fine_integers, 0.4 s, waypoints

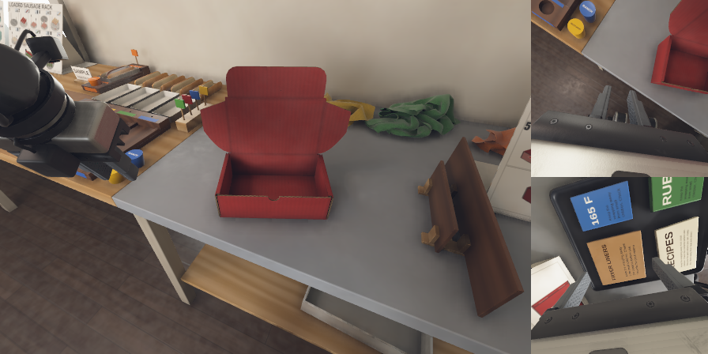R 220 -733 55, 0 0 -100, -89 45 0, 110. L 380 227 162, 42 -1 -91, -1 -100 0, 30. Base. Head 2 41. Camera 124 3 380, 75 3 -66, 4 -100 0
22015,-73346,5483,16500,-26709,-10,10964,38048,22732,16219,30605,-128,6789,2987,0,0,0,364,7147

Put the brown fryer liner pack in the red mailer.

21900,-73555,2466,16497,-26711,6,10964,38048,22734,16221,30605,-125,6790,2987,1,-1,-1,356,7147
